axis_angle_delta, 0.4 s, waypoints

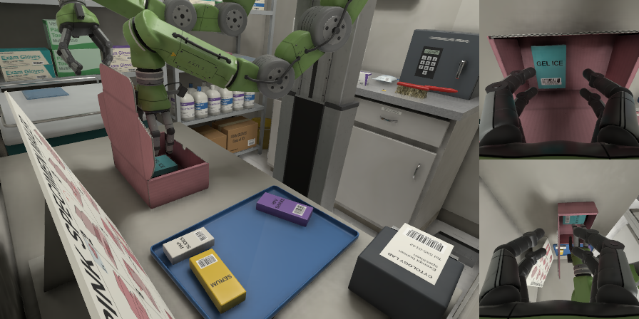R 620 -188 1130, 1 48 -87, -100 2 0, 44, tips 18 -30 146, 18 30 146, -18 30 147, -18 -31 146. L 548 -1 970, 1 0 -100, 7 100 0, 73, tips 18 44 147, 18 -44 147, -18 -45 147, -18 45 147. Base. Camera 823 639 1279, -59 -67 -46, -77 64 5

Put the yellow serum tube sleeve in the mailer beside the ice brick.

right position: 0.0 0.1 0.0; rotation: -0.98 -0.15 -0.13 0.1; gripper: 4.4; thumb: 0.0 0.0 0.0; index: 0.0 0.0 0.0; middle: 0.0 0.0 0.0; ring: 0.0 0.0 0.0
left position: -0.1 9.3 2.3; rotation: 0.00 0.04 -1.00 19.4; gripper: 6.1; thumb: 0.0 -0.3 0.0; index: 0.0 0.4 0.0; middle: 0.0 0.5 0.0; ring: 0.0 -0.6 0.0
base: 0.0 0.0 0.0
